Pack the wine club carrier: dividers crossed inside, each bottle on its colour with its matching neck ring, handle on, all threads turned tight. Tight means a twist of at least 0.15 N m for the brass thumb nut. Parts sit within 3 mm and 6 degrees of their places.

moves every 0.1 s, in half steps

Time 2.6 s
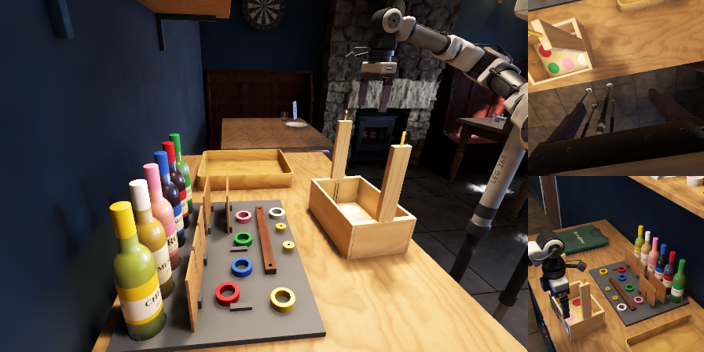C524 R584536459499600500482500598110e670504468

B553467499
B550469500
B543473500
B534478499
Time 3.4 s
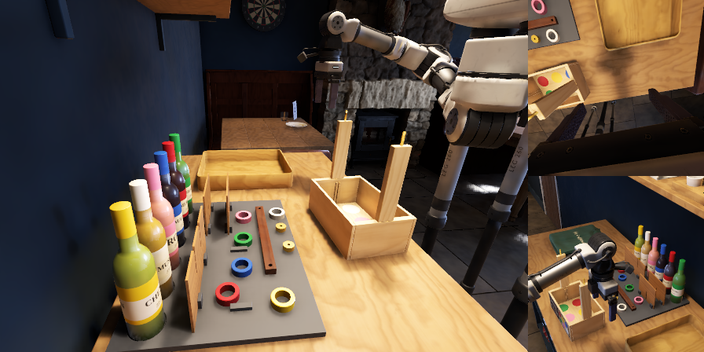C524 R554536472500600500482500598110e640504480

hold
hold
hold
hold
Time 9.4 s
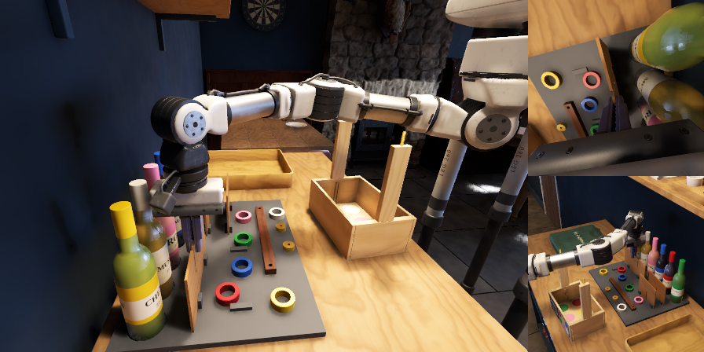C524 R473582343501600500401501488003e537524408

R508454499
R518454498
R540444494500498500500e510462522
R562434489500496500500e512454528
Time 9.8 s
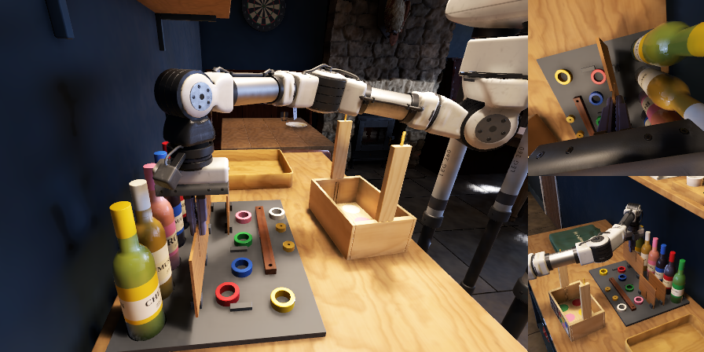C524 R477572343500600499401500488003e538518410

R578430485500496500500e516454533
R585432483500496500500e517456530
R592438484499496498500e516460526
R595440486499496498500e518462527
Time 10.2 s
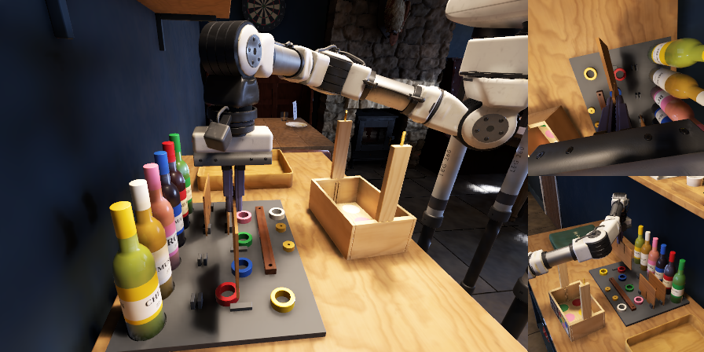C524 R494558340499600499401499485003e542509417

R600442488499494498500e520462527
R602446494502494499500
R604452499501494497500
R603456502499494498500e523470528
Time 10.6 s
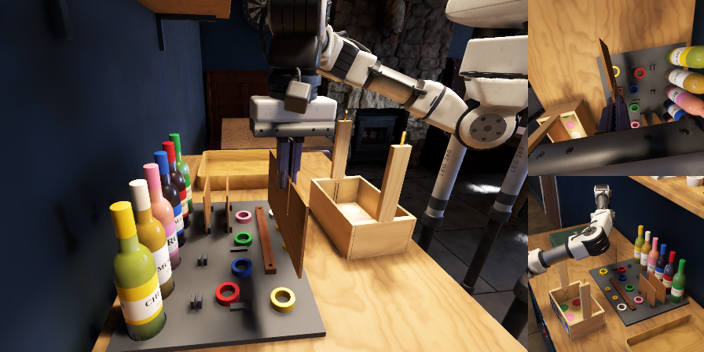C524 R515546338499600500402499481003e546501423

R593462505e522470526
R581466507500496500500e520474521
R559476505e513484512
R537486504501498497500e506492506
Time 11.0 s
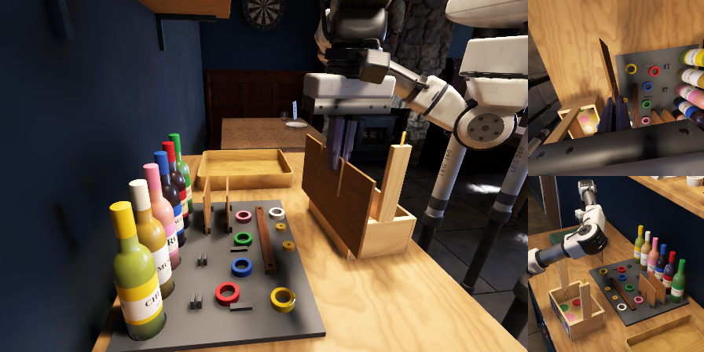C524 R532539340499600499402499478003e550496428

R517494500e503496501
hold
hold
hold
B500499500
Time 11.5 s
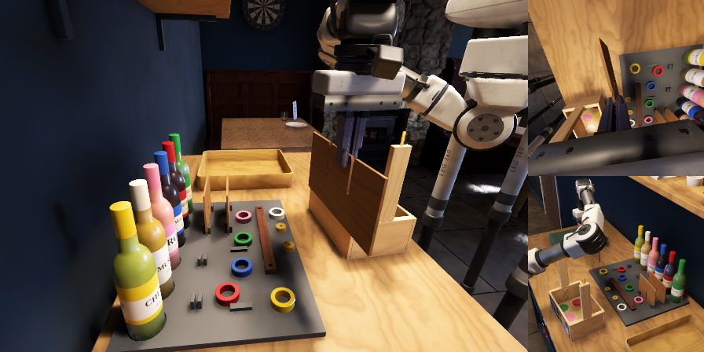C524 R534539340500600500403500478003e550495428

B499496500
B499492500
B499487500
B500482500
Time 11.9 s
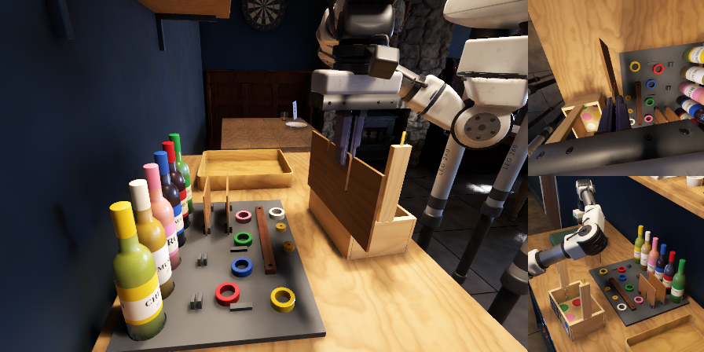C524 R534539342500600500403500478003e550496431

B499477500
B499473500
B499470501
B499467501
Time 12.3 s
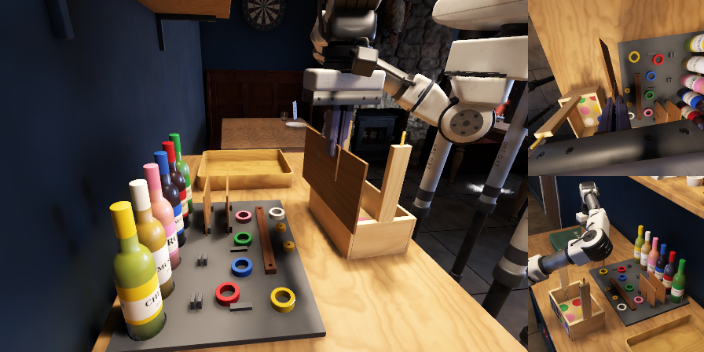C524 R533539353500600500403500478003e549496441

B499464500
B498461500
B498459500
B498457501
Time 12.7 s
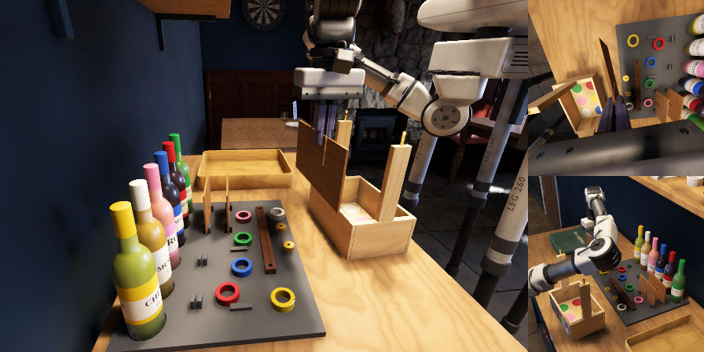C524 R531539369500600500403500477003e547496457

B499456501
B499455501
B498455500
B498455500
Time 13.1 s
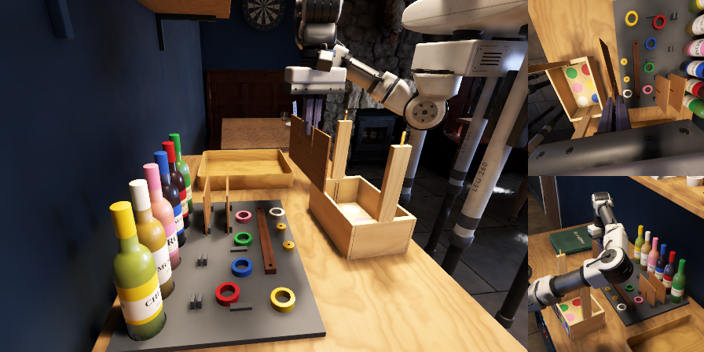C524 R528539387500600500403500477003e544496476

B498456500
R500500500 B498457500
B498458500
B499460501
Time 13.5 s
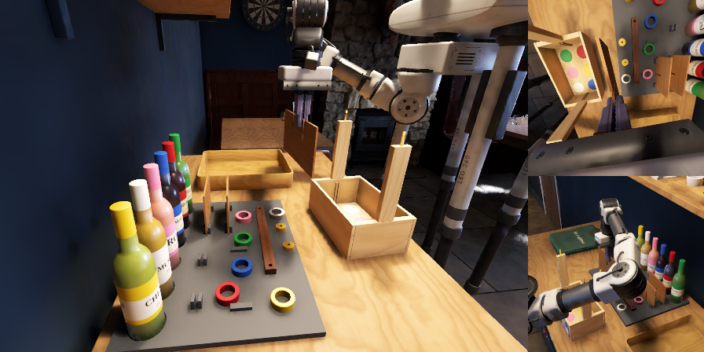C524 R526539405500600500403500477003e542496494

B499463501
B499467500
B499470500
B499473500
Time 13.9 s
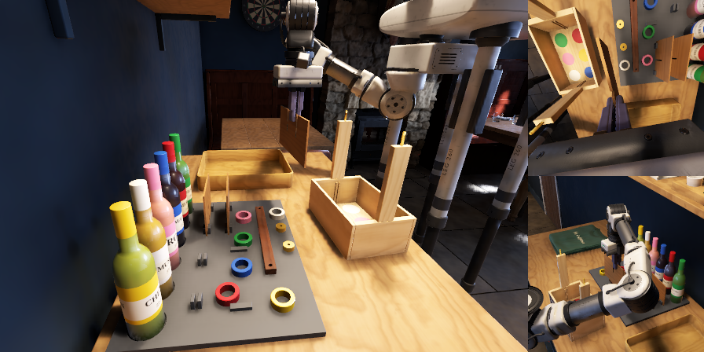C524 R524539420500600500403500477003e539496508

B499477501
B499481500
B499486500
B499491500
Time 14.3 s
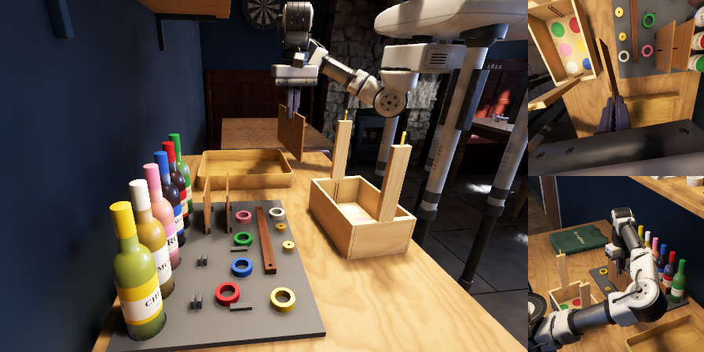C524 R523539428500600500403500477003e538496516

B500495500
hold
hold
hold
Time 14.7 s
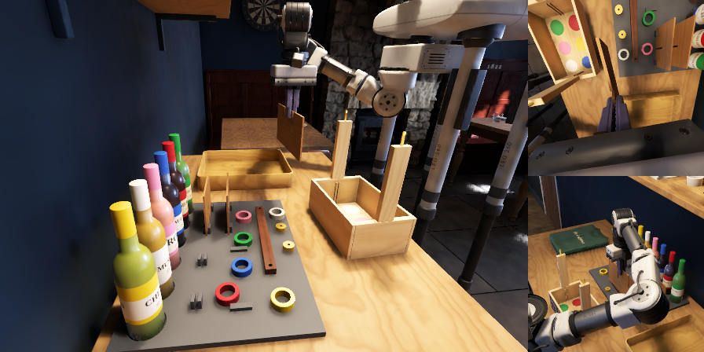C524 R522539429500600500403500477003e538496517

hold
hold
R502500499
R516504490500498500500
R535510479500494500500
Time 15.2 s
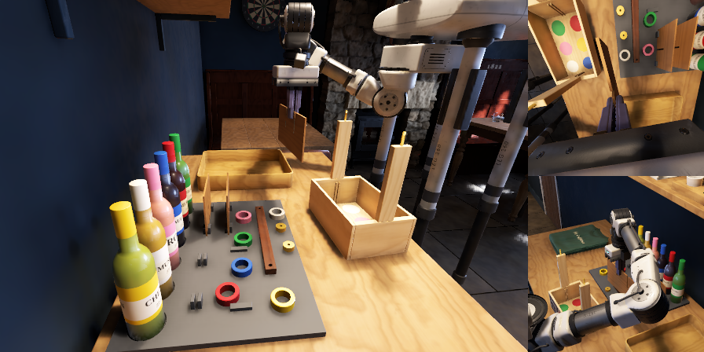C524 R525539428500600500403500476003e538496517

R560516466500490500500e477526472
R577520454500486500500e473528459
R586522444500484500500e477512447
R592522438500482500500e484496436
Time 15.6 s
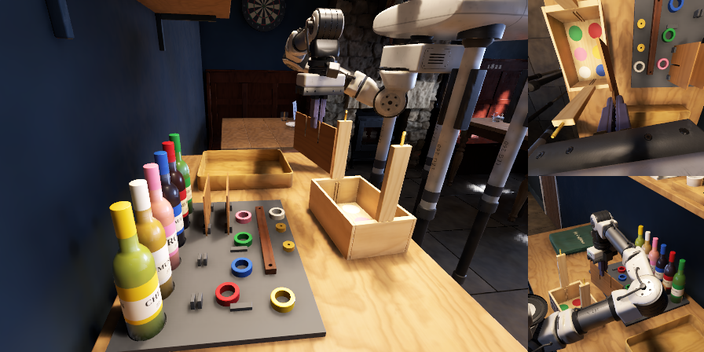C524 R541544418500600500406500466003e534499509

R594524437500482500500e487492428
R592528436499482498500e481514416
R588528437499482498500e476532409
R580528440499482498500
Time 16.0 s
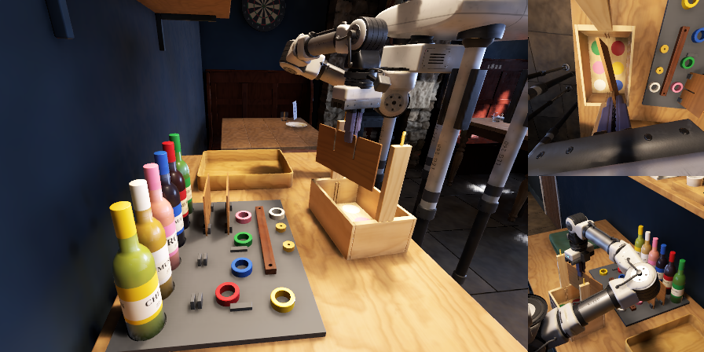C524 R560549404500600500411500454003e530501492

R564524452500484500500
R545522465500488500500
R521522482
R507522495
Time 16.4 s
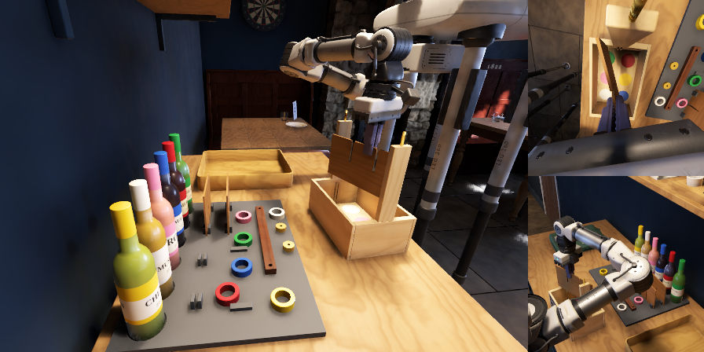C524 R568554398500600500414500448003e529503480

R501516502
hold
R499500498500498500500
hold
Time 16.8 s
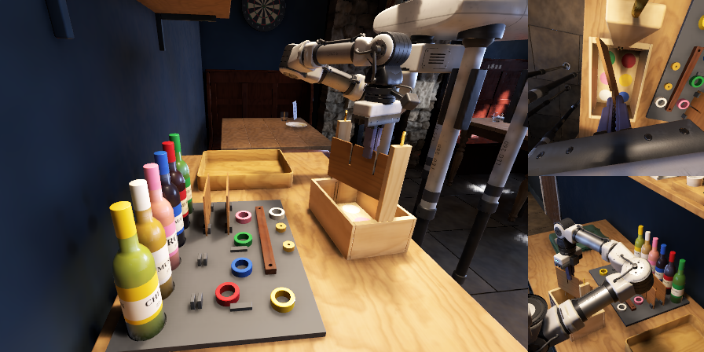C524 R568556398500600500415500447003e528504480

hold
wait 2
R498502501500508500500
R498504501500514500500
R498506501498522501500e504490505
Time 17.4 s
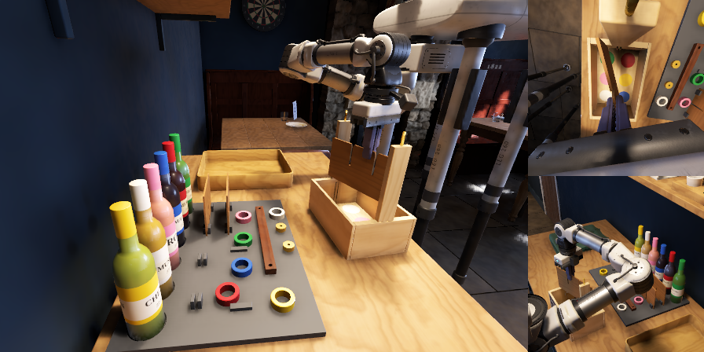C524 R568556398500600500412500452003e528504480

R500508500498528501500
R499510503500532500500
R499512503500530500500e499506498
R500510500500524500500e494518496
